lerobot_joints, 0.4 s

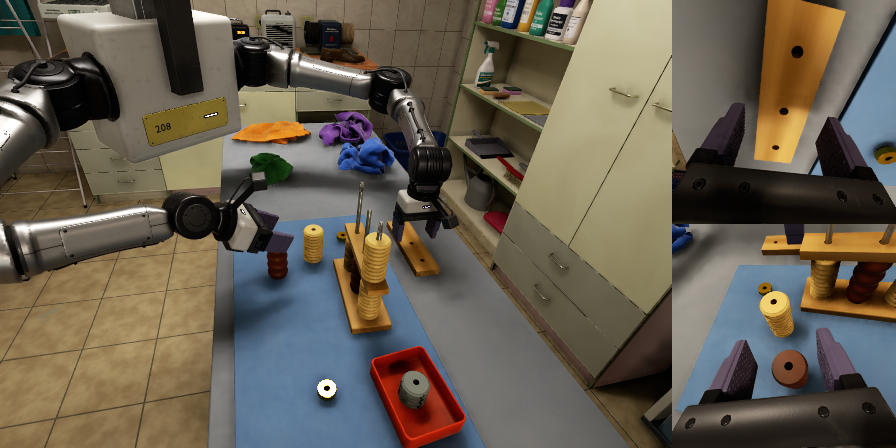R joints 75 50 -96 127 -128 24 23, 436 -50 118, 30 81 -50, 94 -34 0, 62. L joints 83 38 -95 84 85 -80 9, 595 233 51, 0 -1 -100, -60 -80 0, 74. Torso joints 409. Camera 878 -426 553, -50 64 -58, 76 65 5
{"right_j1.pos": 75.4, "right_j2.pos": 49.9, "right_j3.pos": -95.9, "right_j4.pos": 127.4, "right_j5.pos": -128.0, "right_j6.pos": 23.9, "right_j7.pos": 22.7, "right_grip.pos": 66, "left_j1.pos": 82.6, "left_j2.pos": 38.3, "left_j3.pos": -95.0, "left_j4.pos": 83.6, "left_j5.pos": 85.5, "left_j6.pos": -79.6, "left_j7.pos": 9.0, "left_grip.pos": 79, "t1.pos": 408.6}

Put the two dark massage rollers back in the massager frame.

{"right_j1.pos": 69.0, "right_j2.pos": 49.0, "right_j3.pos": -95.9, "right_j4.pos": 124.0, "right_j5.pos": -133.0, "right_j6.pos": 21.4, "right_j7.pos": 21.5, "right_grip.pos": 66, "left_j1.pos": 82.6, "left_j2.pos": 38.3, "left_j3.pos": -95.0, "left_j4.pos": 83.6, "left_j5.pos": 85.5, "left_j6.pos": -79.6, "left_j7.pos": 9.1, "left_grip.pos": 79, "t1.pos": 408.7}
